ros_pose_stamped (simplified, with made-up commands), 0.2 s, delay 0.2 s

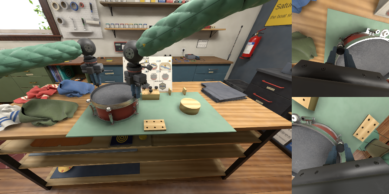R 597 64 153, 0 1 -100, -66 -75 0, 24. L 732 330 157, 0 0 -100, 3 -100 0, 24. Base. Head 1 32. Camera 151 5 424, 84 1 -54, 2 -100 0
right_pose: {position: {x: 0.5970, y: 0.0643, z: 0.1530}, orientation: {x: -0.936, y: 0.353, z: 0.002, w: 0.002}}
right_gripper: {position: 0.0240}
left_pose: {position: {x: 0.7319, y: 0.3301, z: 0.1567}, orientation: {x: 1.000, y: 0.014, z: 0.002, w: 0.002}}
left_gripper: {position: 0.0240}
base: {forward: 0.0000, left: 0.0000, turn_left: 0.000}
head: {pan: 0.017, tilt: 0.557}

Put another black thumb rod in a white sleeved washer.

right_pose: {position: {x: 0.5972, y: 0.0645, z: 0.1544}, orientation: {x: -0.933, y: 0.359, z: 0.004, w: 0.003}}
right_gripper: {position: 0.0350}
left_pose: {position: {x: 0.7319, y: 0.3300, z: 0.1569}, orientation: {x: 1.000, y: 0.010, z: 0.003, w: 0.003}}
left_gripper: {position: 0.0380}
head: {pan: 0.020, tilt: 0.557}
